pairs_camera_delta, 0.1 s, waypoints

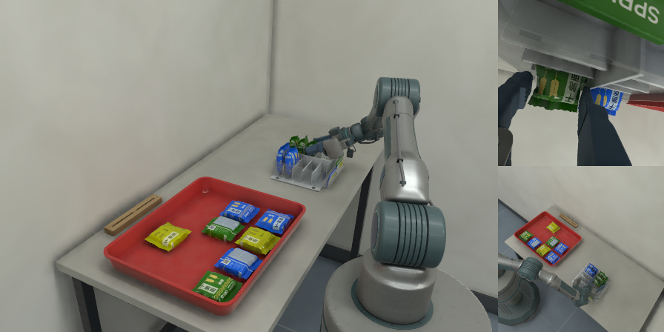R 226 -58 1607, -83 30 48, -36 36 -86, 75. Base. Camera 770, 2 -89 -46

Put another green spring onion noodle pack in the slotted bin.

position x=+20 y=-13 z=-18 rotation rx=-0.1 ry=+0.4 rz=+0.7 grip=+7 | base forward=+0 left=+0 turn_left=+0.0
